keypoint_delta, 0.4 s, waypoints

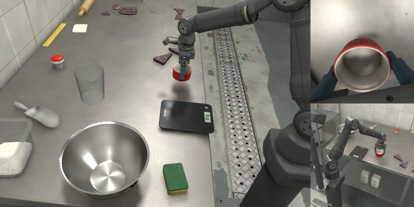R 159 648 971, 0 100 1, 9 -1 100, 89. Camera 1581, 3 66 75, 100 -5 0

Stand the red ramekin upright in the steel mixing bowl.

R441427387500501510499501490
